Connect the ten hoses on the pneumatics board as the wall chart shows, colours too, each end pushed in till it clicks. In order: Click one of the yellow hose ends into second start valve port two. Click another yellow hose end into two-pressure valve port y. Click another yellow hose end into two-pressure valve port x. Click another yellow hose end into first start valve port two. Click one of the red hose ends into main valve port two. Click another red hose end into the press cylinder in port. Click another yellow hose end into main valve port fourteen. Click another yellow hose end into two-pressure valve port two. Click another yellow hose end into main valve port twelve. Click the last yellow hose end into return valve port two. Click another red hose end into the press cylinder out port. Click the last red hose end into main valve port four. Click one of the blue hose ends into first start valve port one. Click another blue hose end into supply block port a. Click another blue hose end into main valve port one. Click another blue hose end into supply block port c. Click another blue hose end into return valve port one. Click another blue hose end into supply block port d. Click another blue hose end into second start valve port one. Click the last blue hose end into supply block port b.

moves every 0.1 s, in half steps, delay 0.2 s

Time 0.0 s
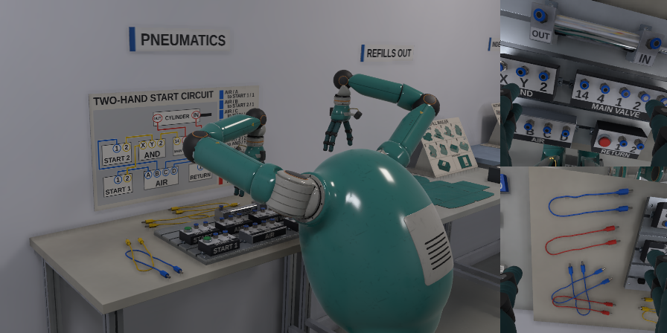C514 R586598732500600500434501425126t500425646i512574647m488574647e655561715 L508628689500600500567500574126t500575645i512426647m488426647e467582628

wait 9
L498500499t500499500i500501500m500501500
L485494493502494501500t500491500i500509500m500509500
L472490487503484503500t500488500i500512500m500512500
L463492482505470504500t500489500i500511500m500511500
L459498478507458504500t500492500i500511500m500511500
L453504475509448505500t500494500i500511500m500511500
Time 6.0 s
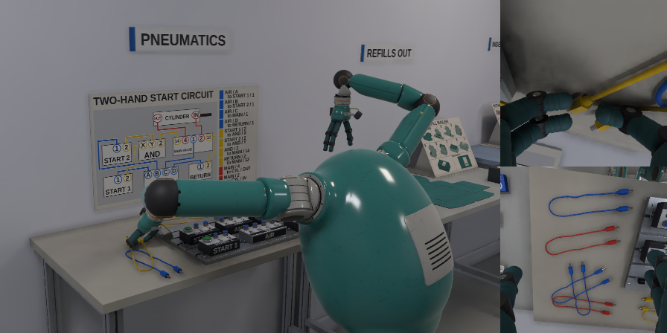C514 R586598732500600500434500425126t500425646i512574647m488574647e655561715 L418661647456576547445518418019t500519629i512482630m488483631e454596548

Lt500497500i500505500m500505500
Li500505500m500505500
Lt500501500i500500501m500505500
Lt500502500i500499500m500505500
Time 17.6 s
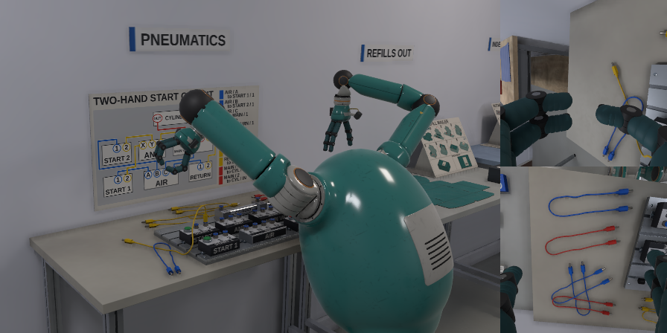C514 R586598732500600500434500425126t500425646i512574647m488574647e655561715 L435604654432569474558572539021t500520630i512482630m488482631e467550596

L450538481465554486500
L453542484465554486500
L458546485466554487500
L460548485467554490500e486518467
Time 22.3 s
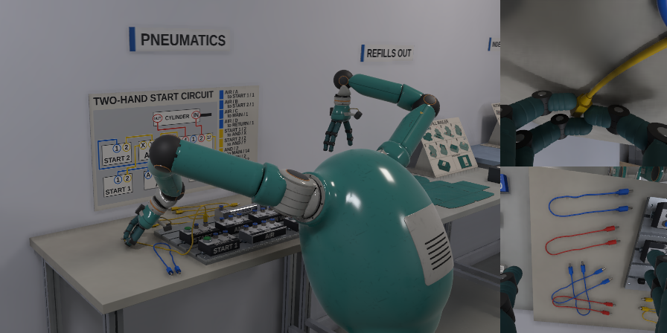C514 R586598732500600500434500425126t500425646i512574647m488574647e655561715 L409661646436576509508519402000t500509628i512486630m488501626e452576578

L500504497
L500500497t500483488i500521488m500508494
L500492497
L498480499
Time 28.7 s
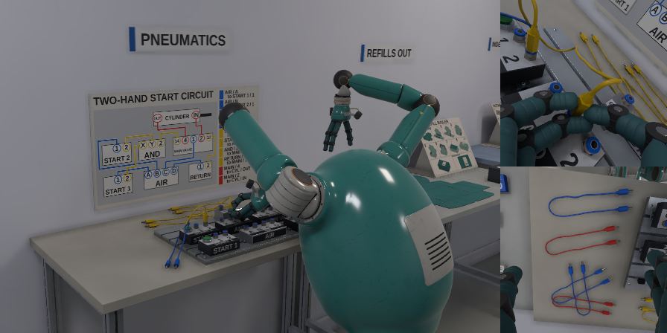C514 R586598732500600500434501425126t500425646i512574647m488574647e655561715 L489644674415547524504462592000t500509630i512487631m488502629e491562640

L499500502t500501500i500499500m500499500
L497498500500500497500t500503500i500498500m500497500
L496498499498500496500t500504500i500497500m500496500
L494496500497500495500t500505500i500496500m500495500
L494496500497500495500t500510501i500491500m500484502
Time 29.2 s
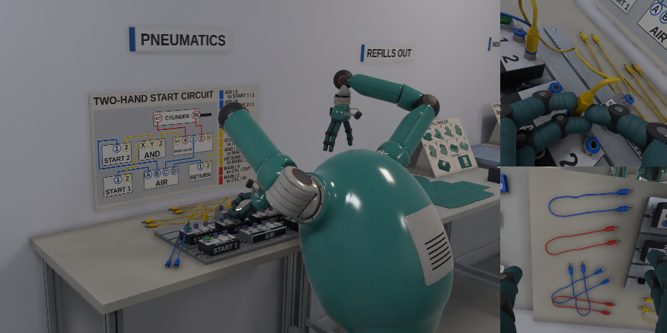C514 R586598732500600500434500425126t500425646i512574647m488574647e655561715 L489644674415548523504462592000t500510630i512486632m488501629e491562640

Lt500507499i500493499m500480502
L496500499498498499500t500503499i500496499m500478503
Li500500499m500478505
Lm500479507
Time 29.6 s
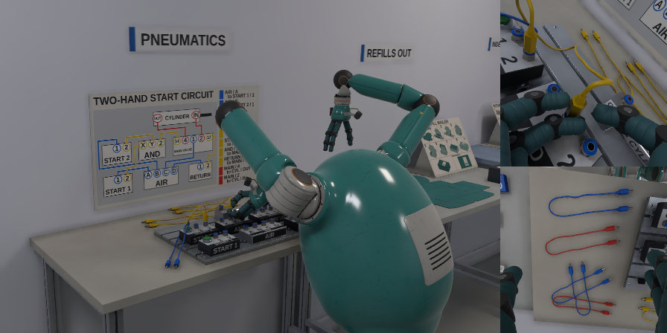C514 R586598732500600500434500425126t500425646i512574647m488574647e655561715 L489644674417551523503463593016t500519630i512478631m488494626e489561638

Li500503500m500487505
Li500505500m500502501
Li500504500m500509499
Lm500511499
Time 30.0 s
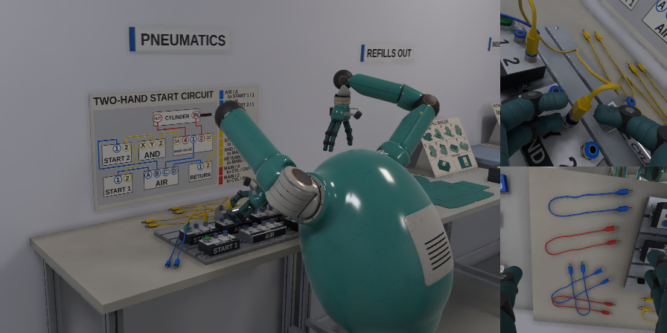C514 R586598732500600500434501425126t500425646i512574647m488574647e655561715 L488644674417551522502464593027t500519629i512478631m488472631e489561638

hold
L500500500
Lm500505499
L497500497m500505499
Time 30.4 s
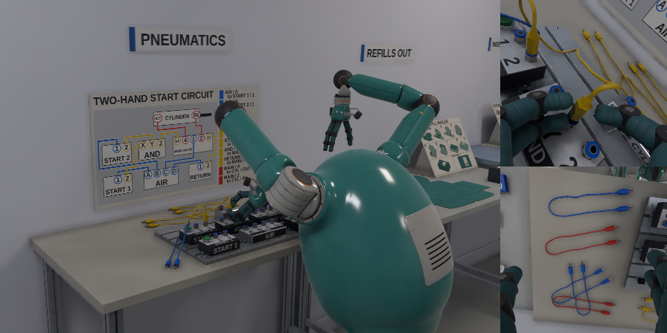C514 R586598732500600500434501425126t500425646i512574647m488574647e655561715 L488644674417551522502464593021t500519629i512482630m488479631e489561638

L495498496m500506498
hold
Lm500505498
L499500502
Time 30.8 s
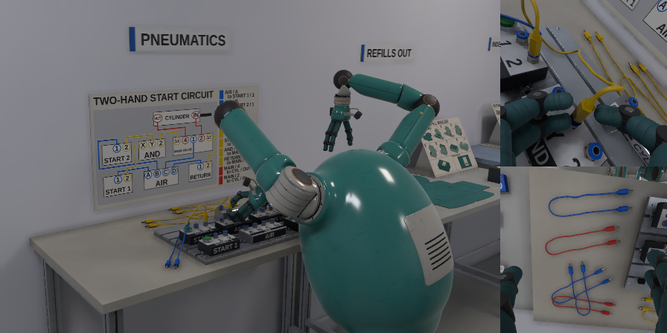C514 R586598732500600500434501425126t500425646i512574647m488574647e655561715 L488644673417552522502464593020t500519629i512482630m488482631e488561637

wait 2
L499498507
L501498508
L501498508
hold
Lm500506498
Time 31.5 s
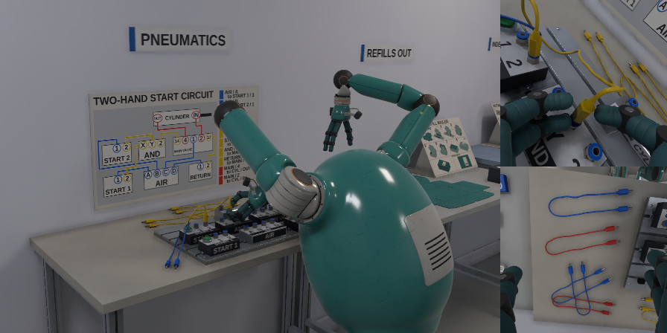C514 R586598732500600500434501425126t500425646i512574647m488574647e655561715 L488644673417551521502464593020t500519629i512482630m488481631e488561637

Lm500507498
Lt500495500i500505500m500503499
Lm500501499
Li500505500
Lt500497500i500505500
Lt500501499i500501499
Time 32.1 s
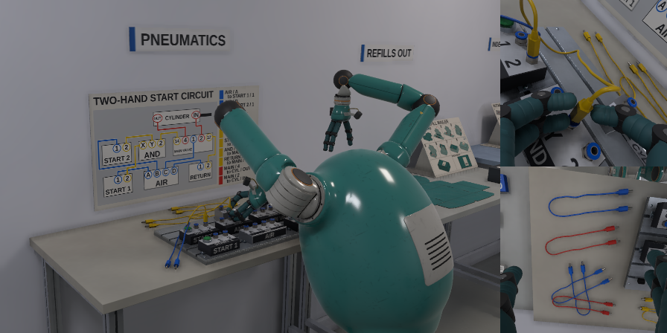C514 R586598732500600500434501425126t500425646i512574647m488574647e655561715 L488643673417551522502464593015t500515630i512486631m488479631e488561637

Lt500494495i500506496m500509496
Lt500487490i500512493m500515493
Lt500483488i500514491m500518491
Lt500486491m500516492
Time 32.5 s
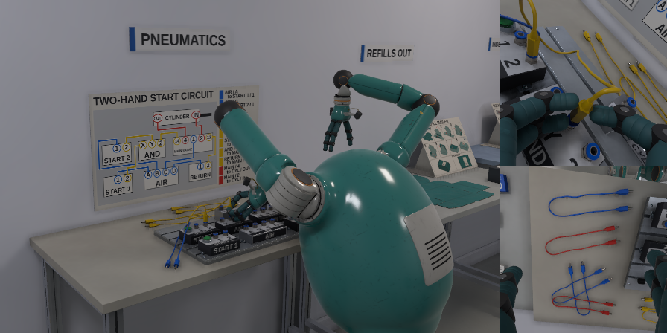C514 R586598732500600500434501425126t500425646i512574647m488574647e655561715 L488643673417551522502464593014t500514629i512488630m488479631e488561637

Lt500487493i500516492m500515493
Li500516491
hold
Lm500516492
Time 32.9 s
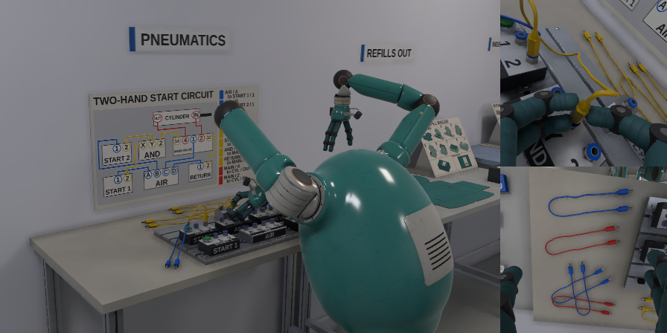C514 R586598732500600500434501425126t500425646i512574647m488574647e655561715 L488644673417551521502464593009t500510626i512488630m488482630e488561637

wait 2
L500502506
L500506506
L500512506
L500518506
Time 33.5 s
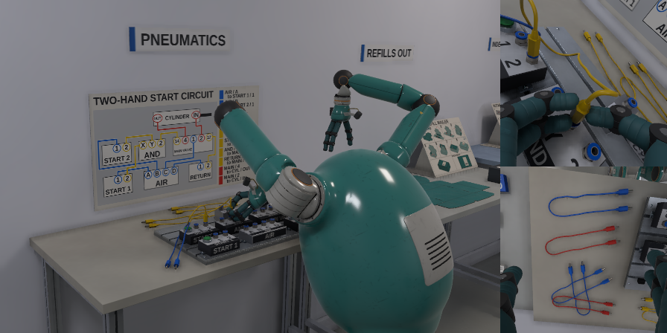C514 R586598732500600500434501425126t500425646i512574647m488574647e655561715 L488644673417551521502464593009t500510626i512488630m488482630e488561638

L499524507
L499528507t500486491i500515491m500515493
L500532506
L502532507
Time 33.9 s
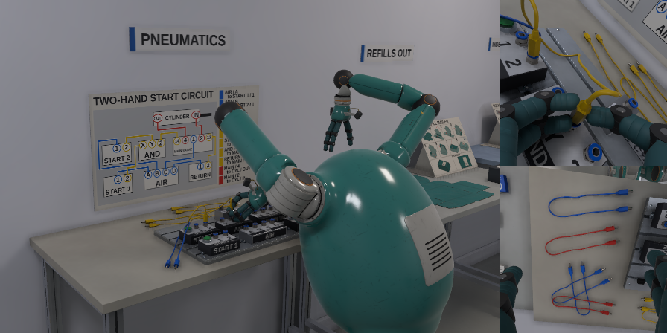C514 R586598732500600500434501425126t500425646i512574647m488574647e655561715 L487644673416550521502464593008t500511626i512489630m488482629e488562638

hold
hold
L502516504501500498500t500491495i500509495m500509497
L500502500t500498499i500502499m500502500
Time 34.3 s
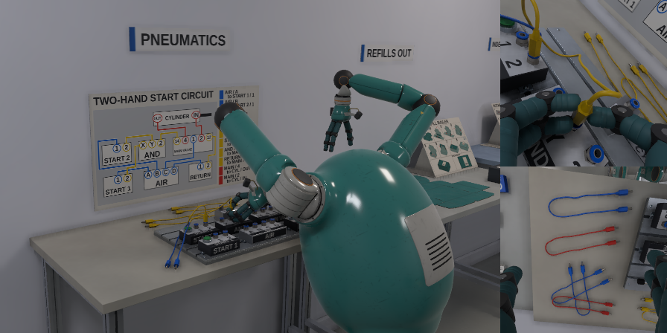C514 R586598732500600500434501425126t500425646i512574647m488574647e655561715 L487644673416550521502464593008t500511626i512490629m488483627e488562638

L500496500502500501500t500501500i500499500m500499500
L502492501t500501500i500499500m500498500
L503488500502500501500t500501500
L504488498501500498500
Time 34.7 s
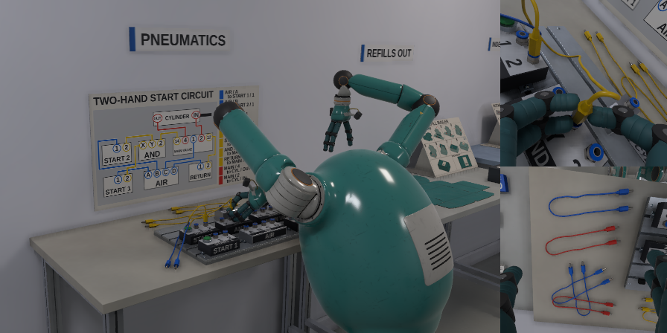C514 R586598733501600500434500425126t500425646i512574647m488574647e655561715 L487644673417551521502464593010t500512626i512488629m488483628e488561638

hold
Lm500502499
Lm500504500
Lt500499499m500504500
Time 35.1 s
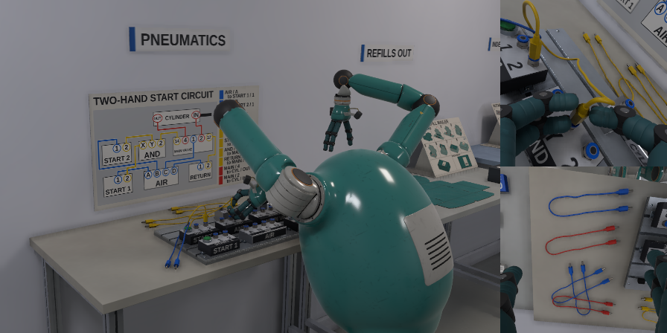C514 R586598732500600500434501425126t500425646i512574647m488574647e655561715 L488642673417551522502464593012t500514626i512487629m488481628e488560637

L502500501
L503500503m500503499
L503500503m500504499
hold
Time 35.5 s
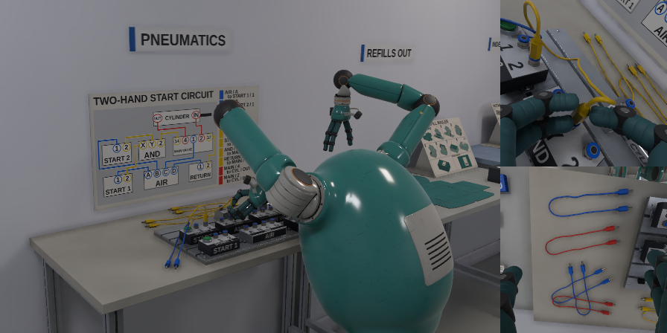C514 R586598732500600500434501425126t500425646i512574647m488574647e655561715 L488642673417551522502464593011t500514626i512488629m488483628e488560637

Lm500505498
L500502500
Lm500501500
Lm500499500
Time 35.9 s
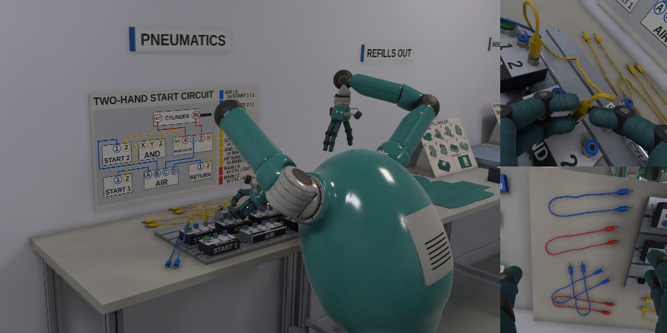C514 R586598732500600500434501425126t500425646i512574647m488574647e655561715 L489642673417551522502464593009t500513626i512488629m488486628e488560637

Lm500498501
hold
hold
L499500502e507494501
L497500503e503494500
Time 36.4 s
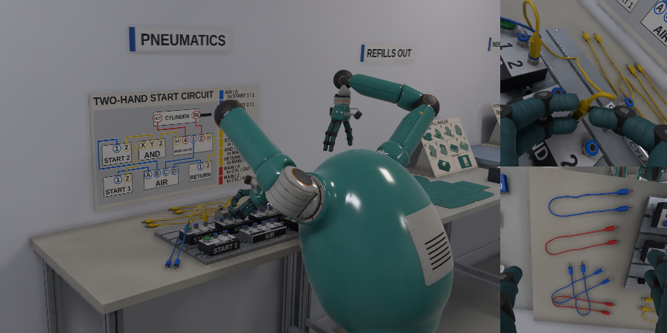C514 R586598732500600500434501425126t500425646i512574647m488574647e655561715 L489642673417551522502464593009t500513626i512488629m488486627e488560637

L497500503t500500501
hold
hold
Lt500501502i500499502m500498503
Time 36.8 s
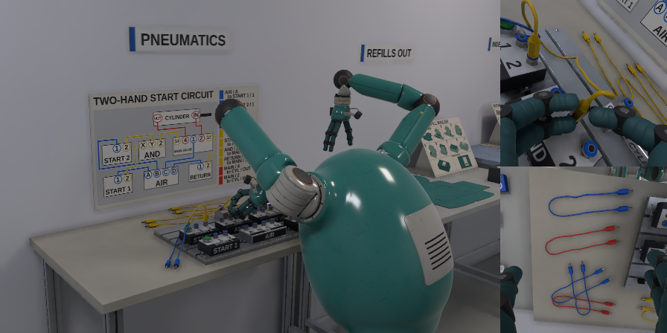C514 R586598732500600500434500425126t500425646i512574647m488574647e655561715 L488642673417551522502464593010t500513626i512488629m488486628e489559637

Lt500502503i500503502m500501503
hold
Li500505500m500503501
Li500505500m500504501
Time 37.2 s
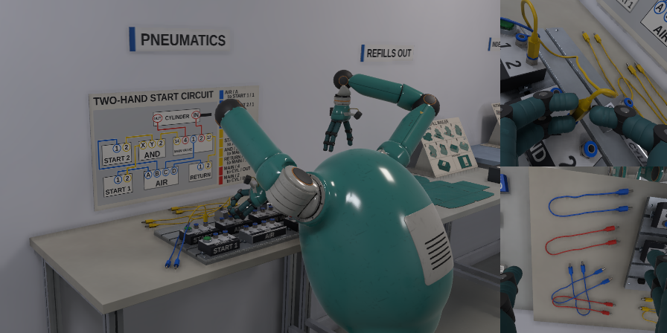C514 R586598732500600500434501425126t500425646i512574647m488574647e655561715 L488642673417551522502464593011t500514627i512487630m488485629e489559637

Li500500499m500504501
Li500500499m500504501
Lm500505500
hold
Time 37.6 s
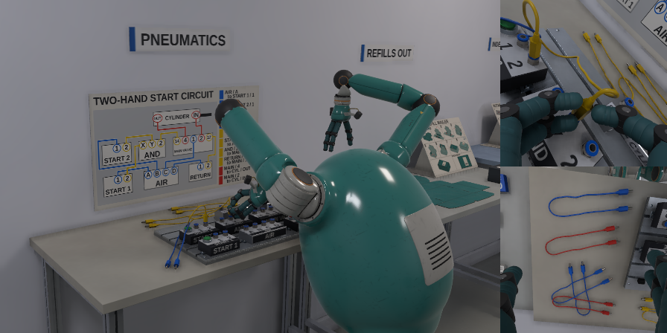C514 R586598732500600500434501425126t500425646i512574647m488574647e655561715 L489642673417552522502464593010t500516630i512491631m488488630e489559637

Lm500505500
Lm500505500
hold
Lm500505500
Lt500495498i500503499m500503499
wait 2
Lt500495498m500503499
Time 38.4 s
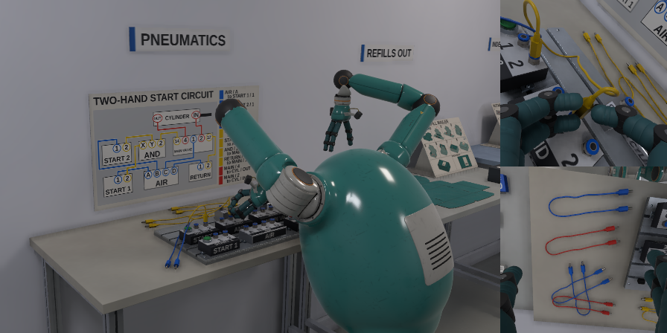C514 R586598732500600500434501425126t500425646i512574647m488574647e655561715 L489642673417552522502464593008t500515630i512491630m488490630e489559637

Lt500495497i500504498m500504499
Lt500494497i500505498
hold
Lt500493496i500506497m500504499
L499500502i500507497
Lt500492496
Lt500492495i500508496m500504498
Lt500494497i500507497m500501500
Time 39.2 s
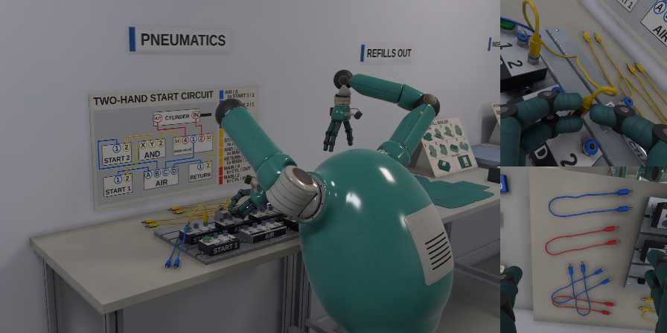C514 R586598732500600500434501425126t500425646i512574647m488574647e655561715 L489642673417551522502464593005t500514630i512490631m488493629e489559637

L499502502t500495497i500506497
Lt500497498i500505498m500498501
Lt500492495i500510495m500502499
Lt500490494i500511494m500504498
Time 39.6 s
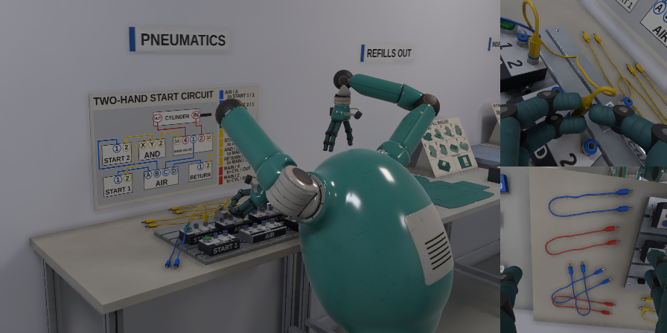C514 R586598732500600500434501425126t500425646i512574647m488574647e655561715 L489642673417551522502464593004t500513630i512490631m488496628e489559637

Lt500489493i500512493m500505497
Lt500488493i500513493
Li500514493m500503499
Lt500488492
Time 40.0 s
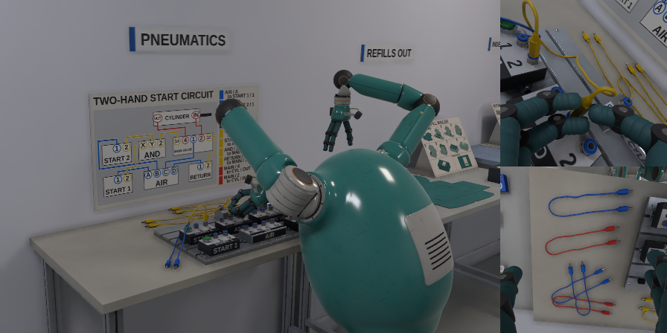C514 R586598732500600500434501425126t500425646i512574647m488574647e655561715 L489642673417551522502464593002t500513630i512490631m488499626e489559637

L497506500
L497512500t500487491i500516491m500501499
L497518500t500486491i500517491m500502499
L497524500
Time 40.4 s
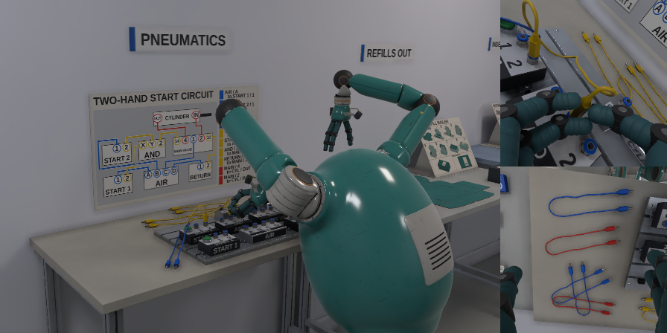C514 R586598732500600500434501425126t500425646i512574647m488574647e655561715 L489642673417551522502463593000t500513630i512489631m488501626e489559637

L498530499t500484489i500516492m500503499
L498536499
L496526502
Lt500483488i500518491m500503498
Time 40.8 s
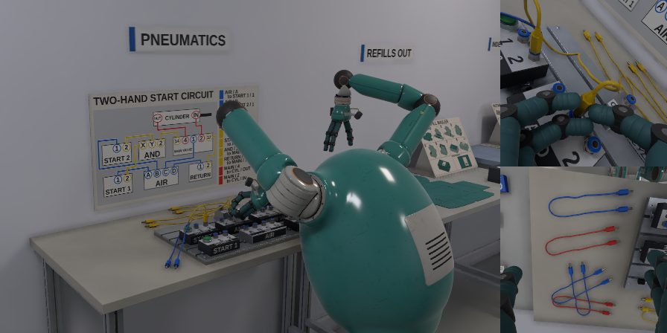C514 R586598732500600500434501425126t500425646i512574647m488574647e655561715 L489644673417551522502463593000t500513630i512489631m488502626e489561638

hold
Lt500482488i500519490
hold
Lt500482487i500520488m500504497
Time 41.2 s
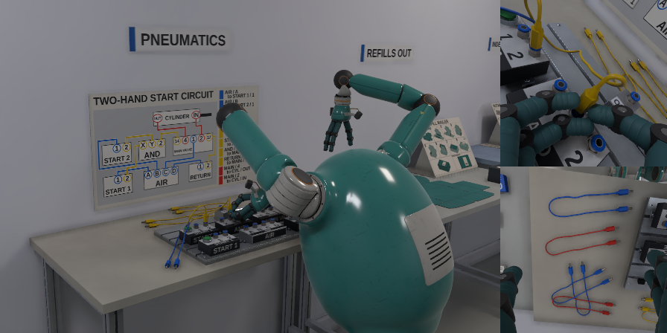C514 R586598732500600500434501425126t500425646i512574647m488574647e655561715 L489646673417551522502464593000t500512630i512489632m488503626e490563639

Lt500486491i500516492m500503498
L499504502t500495497i500506497m500501499
L497500500500500500500t500501500i500499500m500499500
L494494500t500502500i500498500m500498500
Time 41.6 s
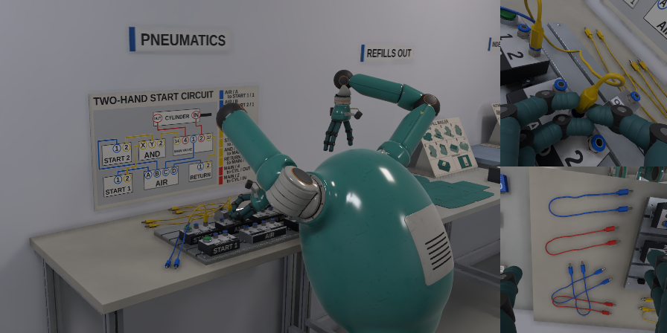C514 R586598732500600500434501425126t500425646i512574647m488574647e655561715 L489646673417551522502464593000t500512630i512488632m488503626e490563639

L492486503t500504500i500496500m500497500
L490484502t500505500i500495500m500495500
L490486502498500499500t500508500i500493499m500485503
L493490502t500504500i500497499m500481505
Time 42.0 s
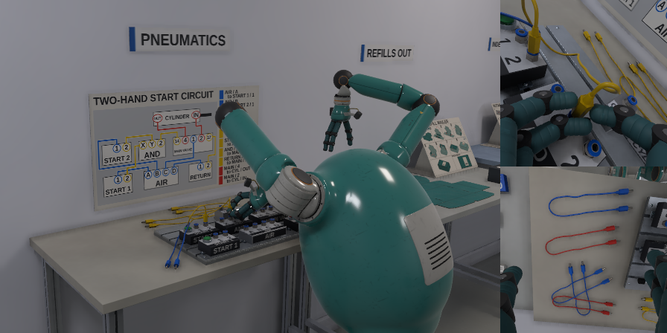C514 R586598732500600500434501425126t500425646i512574647m488574647e655561715 L488644673417551522502464593005t500515630i512486632m488500625e489562638

L494496500500500500500t500501500i500499499m500479507
Li500501499m500480507
Lm500479508
Lm500478509
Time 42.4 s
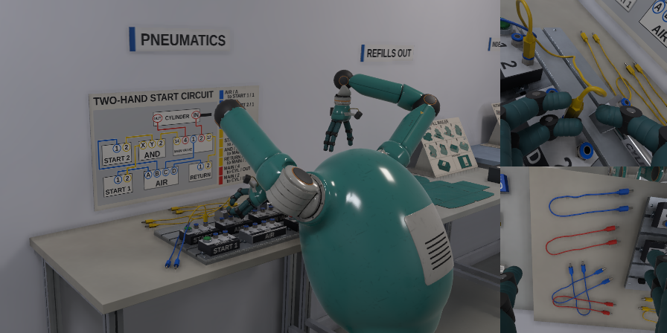C514 R587598733500600500434500425126t500425646i512574647m488574647e656561715 L488642674417551522502464593017t500520630i512481632m488491625e488560637

Lm500482508
Lm500497502
Lm500509499
Lm500511498
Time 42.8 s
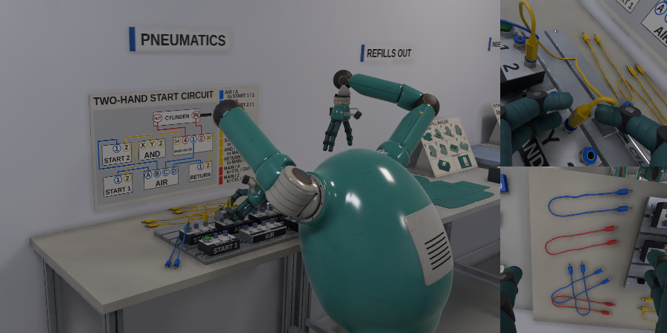C514 R586598732500600500434501425126t500425646i512574647m488574647e655561715 L487642673417551522502464593025t500519630i512482631m488472633e488560636

Lm500508498
hold
L498500499m500503499
L497500497m500503499
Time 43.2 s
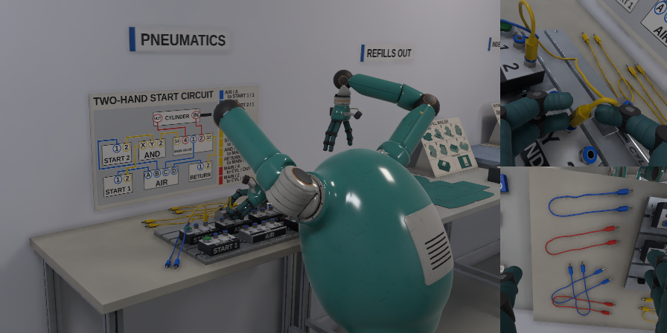C514 R586598732500600500434501425126t500425646i512574647m488574647e655561715 L487642674417551522502464593021t500519630i512482631m488480632e488560637

hold
Lm500503499
Lm500502499
hold
L502500501
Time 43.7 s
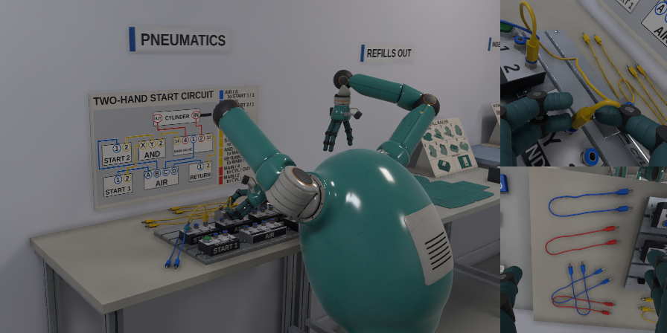C514 R586598732500600500434501425126t500425646i512574647m488574647e655561715 L487642673417551522502464593020t500519630i512482631m488482631e487560636

L508498506m500502499
L511498509
Lt500500499m500503498
hold
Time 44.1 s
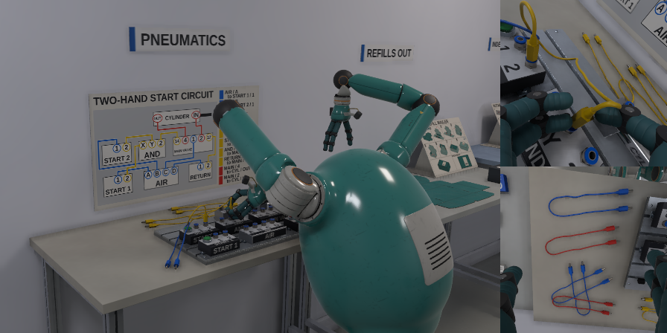C514 R586598732500600500434501425126t500425646i512574647m488574647e655561715 L487642673417551522502464593020t500519630i512482631m488482631e488560637

Lm500505497
Lm500506497
Lt500495500i500505500m500503498
Lt500496500m500502499
Lt500496500i500505500m500501499
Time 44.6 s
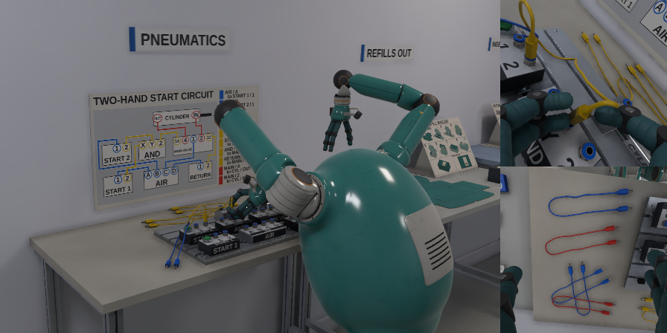C514 R586598732500600500434501425126t500425646i512574647m488574647e655561715 L488642674417551522502464593021t500519629i512482631m488480631e488560637

Lt500497500i500505500
Li500505500
Lt500500501i500505500
Lt500497497i500504497m500506497
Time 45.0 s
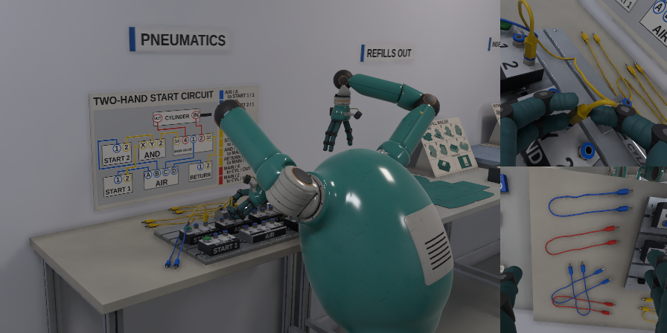C514 R586598732500600500434501425126t500425646i512574647m488574647e655561715 L488642674417551522502464593014t500514629i512488631m488479631e488560637

Lt500490492i500509493m500512494
Lt500484488i500514490m500517491
Lt500483489i500515491m500519491
Lt500485491i500513492
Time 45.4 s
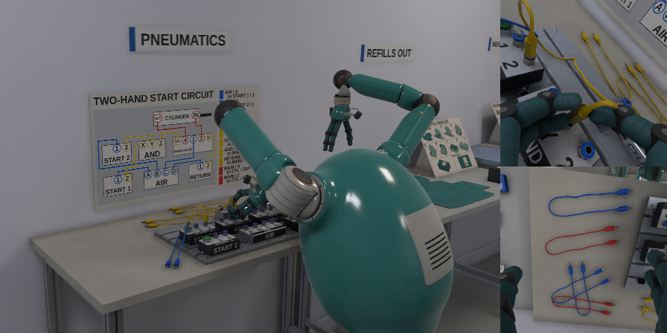C514 R586598732500600500434501425126t500425646i512574647m488574647e655561715 L488642674417551522502464593011t500513628i512491630m488479631e488560637

Li500511494m500520490
hold
Lt500487492
hold
hold
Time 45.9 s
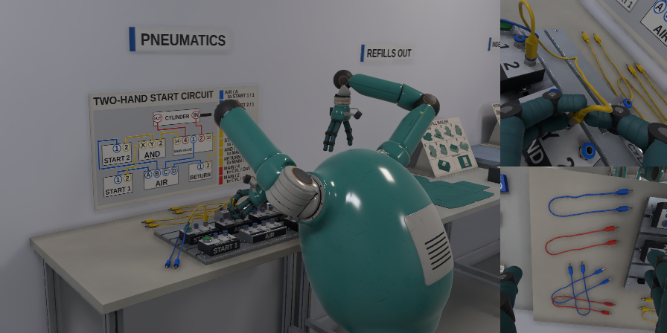C514 R586598732500600500434501425126t500425646i512574647m488574647e655561715 L488642674417552521502465593005t500509626i512495628m488479632e488560637

L501500498
L501502496
L503508497
L501516498
L503522500
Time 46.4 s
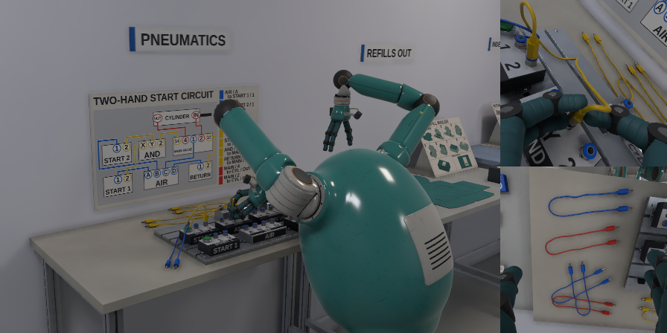C514 R586598732500600500434501425126t500425646i512574647m488574647e655561715 L488642673417551522502464593004t500508626i512495628m488479632e488560637

L503530500
L503536500e505518515
L503540500
hold
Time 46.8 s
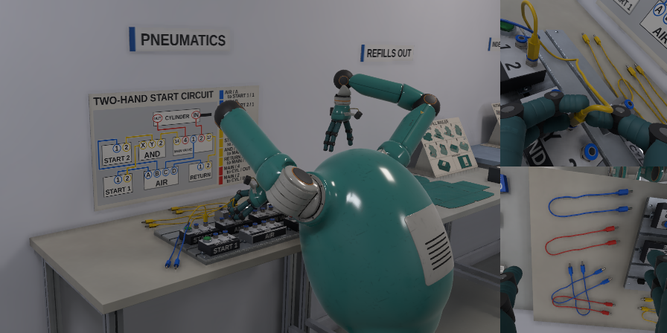C514 R586598732500600500434501425126t500425646i512574647m488574647e655561715 L488642673416550522502464593004t500510625i512497627m488480631e488561637

R496502505 L497502503500500500500
hold
hold
hold
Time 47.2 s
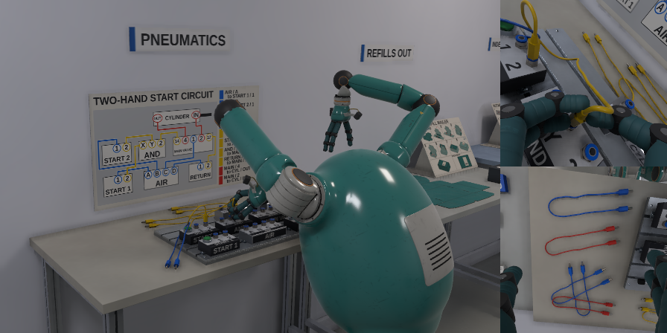C514 R586599732501600500434501425126t500425646i512574647m488574647e655561715 L488642673417551521502464593004t500509625i512497627m488480631e488560637

R500500500
hold
L499504502
L499502502
L500506500
L502526501500500500500
